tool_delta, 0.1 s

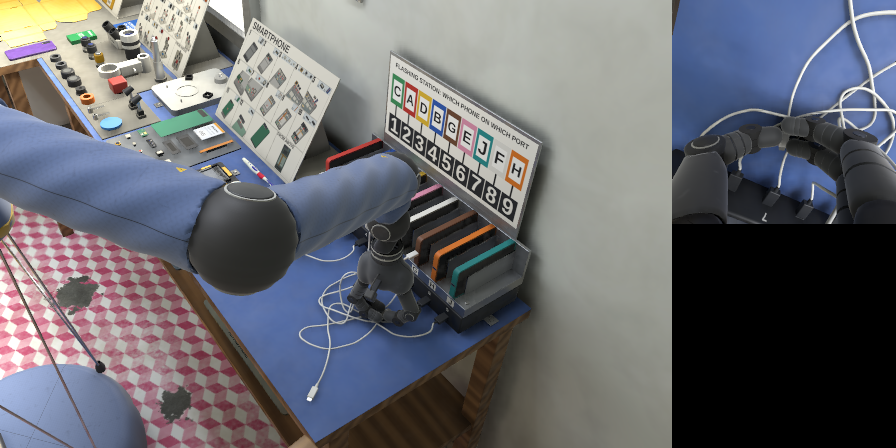R 110 994 849, 3 100 1, -87 2 48, 0, tips 0 -13 159, 15 6 157, -15 14 162. Base. Camera 1001, 1 66 75, 100 -1 0

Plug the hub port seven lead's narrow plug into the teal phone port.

R495498499500500500499t500508495i500500500m500491495 B500500500
